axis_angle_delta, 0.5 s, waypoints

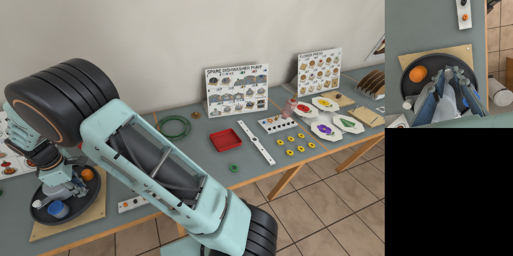R 397 430 115, -1 0 -100, -99 -13 1, 23. Base. Camera -3 110 728, 67 -22 -71, -31 -95 0

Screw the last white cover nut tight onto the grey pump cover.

position: 0.1 0.0 0.0; rotation: -0.01 0.01 -1.00 59.6; gripper: 0.0
base: 0.0 0.0 0.0
